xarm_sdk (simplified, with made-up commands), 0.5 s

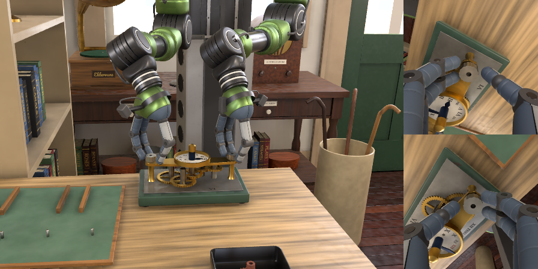R 400 -352 93, -1 -1 -100, -87 -50 2, 27, tips 0 -23 146, 12 22 147, -12 22 147. L 444 -175 94, -1 -1 -100, 99 17 -1, 27, tips 0 22 145, 12 -22 147, -12 -22 147. Base. Camera 1266 -559 441, -89 33 -32, 34 94 2
right.set_servo_cartesian([399.9, -351.9, 93.5, 179.1, -0.1, -60.0])
right.set_gripper_position(184)
right.move_thumb(0.0, -22.8, 145.8)
right.move_index(11.5, 21.5, 146.7)
right.move_middle(-11.5, 21.7, 146.7)
left.set_servo_cartesian([443.6, -174.6, 93.9, -179.2, 0.2, 99.6])
left.set_gripper_position(182)
left.move_thumb(0.0, 22.4, 145.4)
left.move_index(11.5, -21.5, 146.6)
left.move_middle(-11.5, -21.8, 147.0)
base.move(0.0, 0.0, 0.0)

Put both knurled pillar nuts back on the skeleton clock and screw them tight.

right.set_servo_cartesian([399.8, -350.8, 94.6, 180.0, 0.1, -12.0])
right.set_gripper_position(94)
right.move_thumb(0.0, -13.6, 143.8)
right.move_index(11.5, 15.9, 145.3)
right.move_middle(-11.5, 15.1, 145.0)
left.set_servo_cartesian([444.3, -174.4, 94.8, -180.1, 0.2, 147.6])
left.set_gripper_position(111)
left.move_thumb(0.0, 17.2, 144.5)
left.move_index(11.5, -17.1, 145.7)
left.move_middle(-11.5, -15.7, 146.2)
